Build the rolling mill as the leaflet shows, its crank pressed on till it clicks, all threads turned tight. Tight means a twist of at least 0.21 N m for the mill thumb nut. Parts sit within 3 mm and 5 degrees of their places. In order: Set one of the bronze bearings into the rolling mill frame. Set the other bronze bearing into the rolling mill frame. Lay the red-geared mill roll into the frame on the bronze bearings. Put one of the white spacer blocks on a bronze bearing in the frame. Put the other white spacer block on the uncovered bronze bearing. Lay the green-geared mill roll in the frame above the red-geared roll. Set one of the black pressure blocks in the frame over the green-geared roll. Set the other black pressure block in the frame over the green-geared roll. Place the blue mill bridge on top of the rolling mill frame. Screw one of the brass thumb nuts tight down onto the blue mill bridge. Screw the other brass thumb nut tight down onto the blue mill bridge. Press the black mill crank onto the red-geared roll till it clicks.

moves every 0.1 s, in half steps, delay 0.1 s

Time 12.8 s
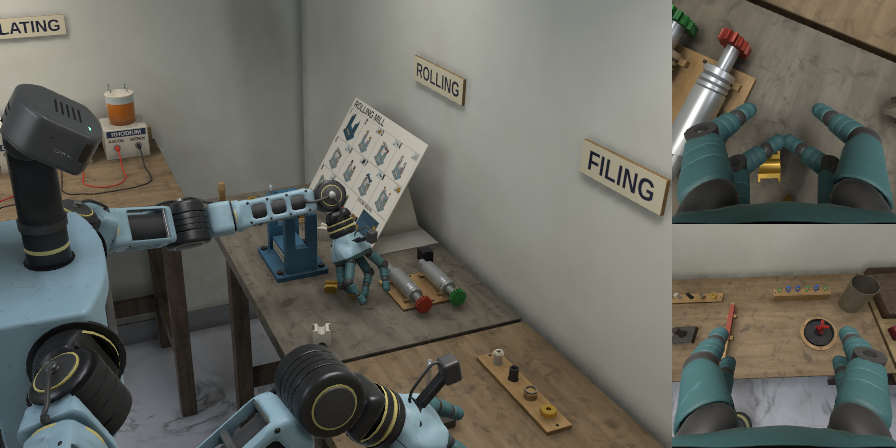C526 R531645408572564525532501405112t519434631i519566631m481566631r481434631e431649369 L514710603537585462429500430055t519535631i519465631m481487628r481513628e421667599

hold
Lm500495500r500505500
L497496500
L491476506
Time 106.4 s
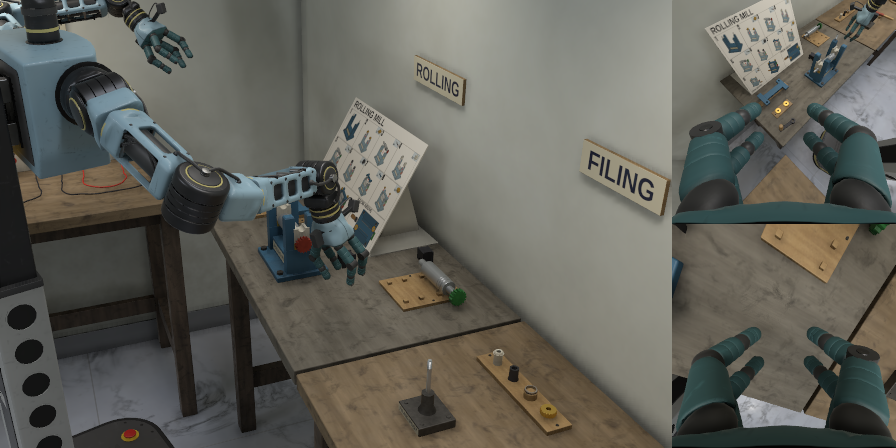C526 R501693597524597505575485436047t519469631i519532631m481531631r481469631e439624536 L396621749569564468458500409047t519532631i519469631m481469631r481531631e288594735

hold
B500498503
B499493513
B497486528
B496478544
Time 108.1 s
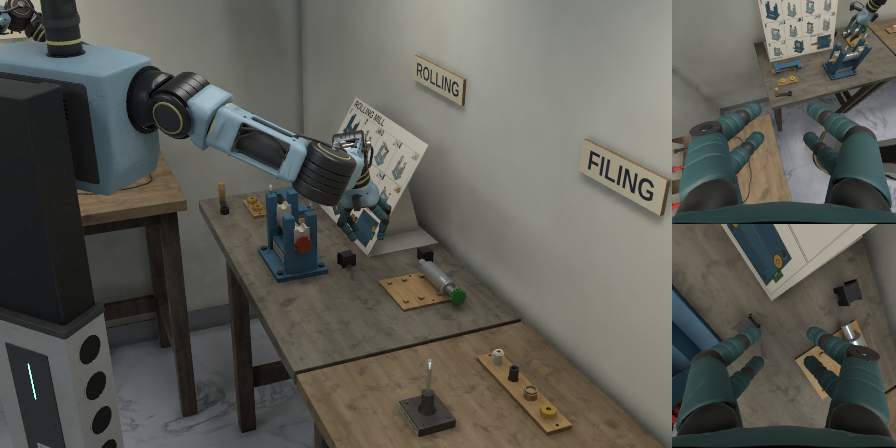C526 R515693647518597517597485482047t519469631i519532631m481531631r481469631e492624564 L349621726576564507509500400047t519532631i519469631m481469631r481531631e262594660

hold
hold
hold
hold
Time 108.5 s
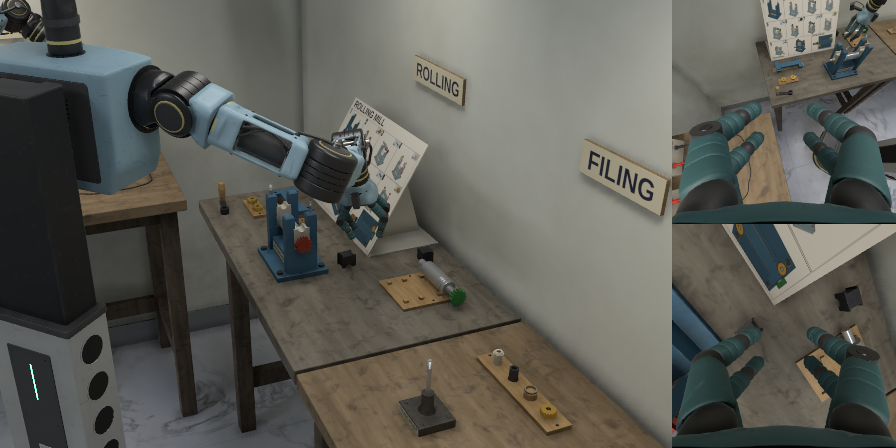C526 R514693647519597517597485482047t519469631i519532631m481531631r481469631e492624564 L348621727576564506509500400047t519532631i519469631m481469631r481531631e262594661

hold
hold
hold
R518498487499494499500
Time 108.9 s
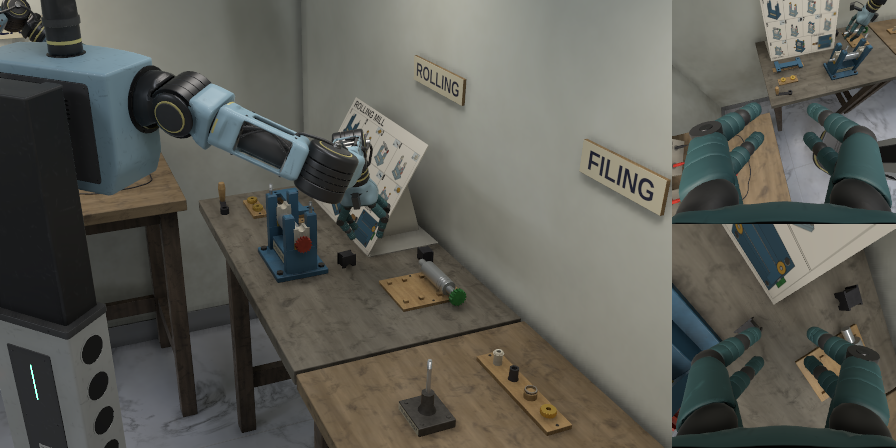C526 R515693647518597517597485482047t519469631i519532631m481531631r481469631e492624564 L348621726576564507509500400047t519532631i519469631m481469631r481531631e262594661

R541496473494486497500
R571492452490476496500
R592488440487468496500
R608484430486464494500
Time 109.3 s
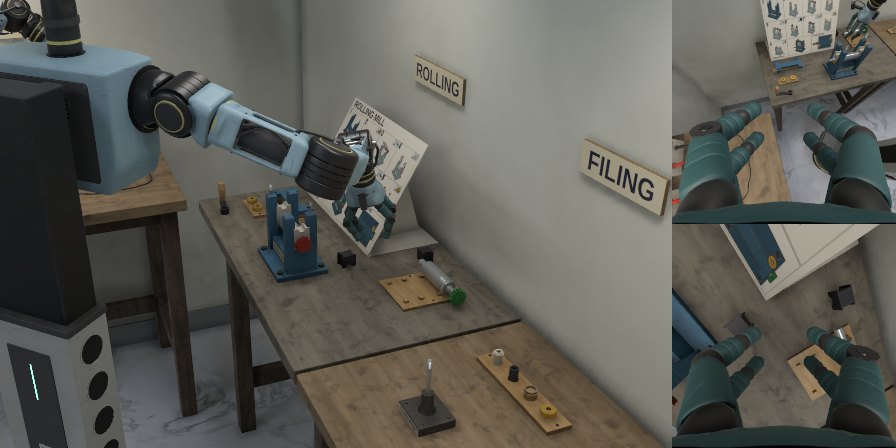C526 R521692643519597515598483490047t519469631i519532631m481531631r481469631e493620562 L348621727576564507509500400047t519532631i519469631m481469631r481531631e262594660

R615482426486462494500
R618484426484460493500
R618494426483460494500
R608514433484462493500
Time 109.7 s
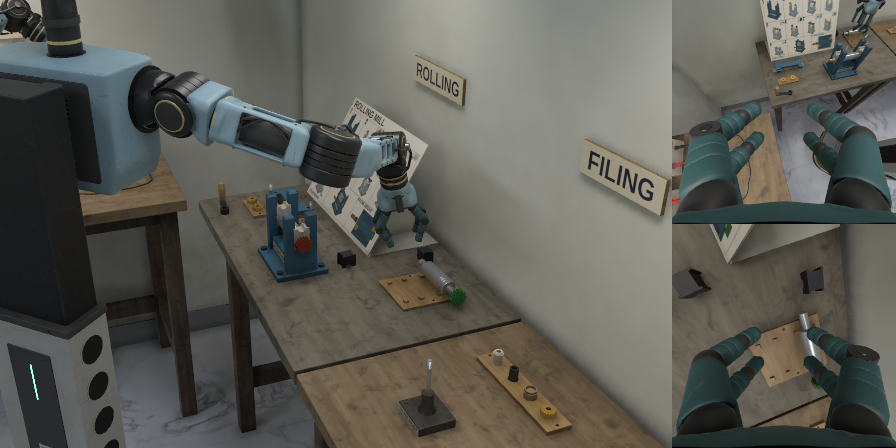C526 R539690632518598511597480512047t519469631i519532631m481531631r481469631e494615561 L348621726576564507509500400047t519532631i519469631m481469631r481531631e262594660

R591538441486464494500
R561552459489474494500
R533556476492482497500
R510540490
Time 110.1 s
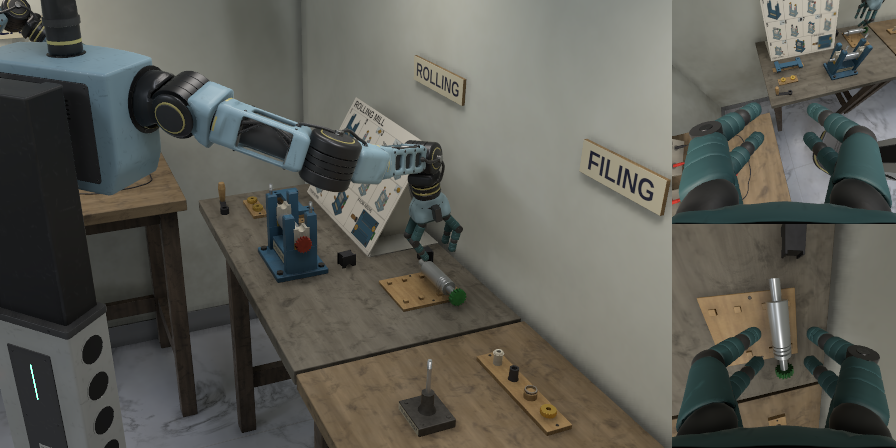C526 R553695623519598508593480530047t519469631i519532631m481531631r481469631e493621564 L348621726576564507509500400047t519532631i519469631m481469631r481531631e262594660

R500522497
hold
hold
hold
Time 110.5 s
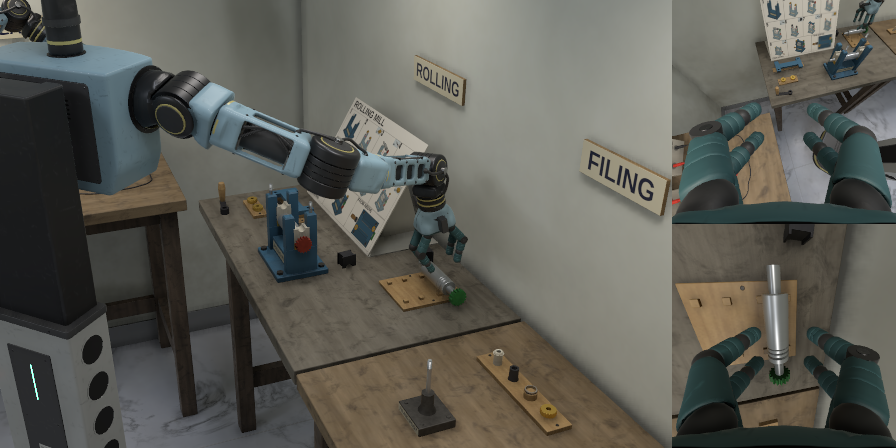C526 R554699623519598507592480533047t519469631i519532631m481531631r481469631e493623565 L348621726576564507509500400047t519532631i519469631m481469631r481531631e262594660

R499500499
hold
R497508500
R496524501501498499500
R496540504
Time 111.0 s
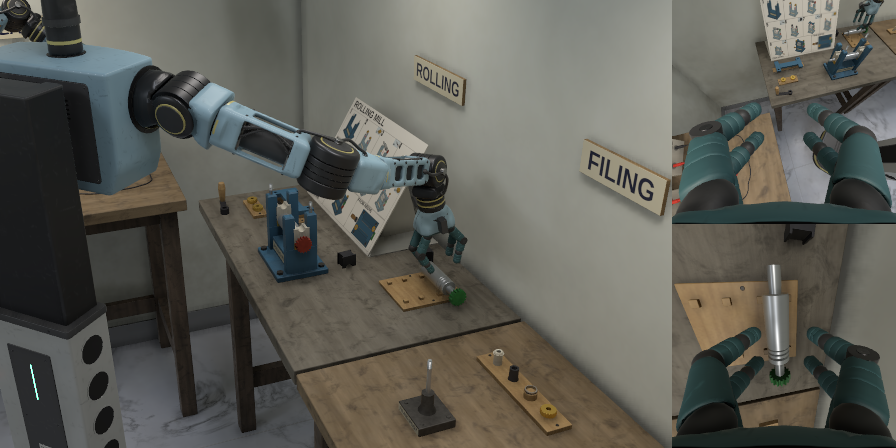C526 R554701623519598507592480533047t519469631i519532631m481531631r481469631e493624566 L348621726576564507509500400047t519532631i519469631m481469631r481531631e262594660

R497550503500496497500
R497552503
R497546500
R499536499
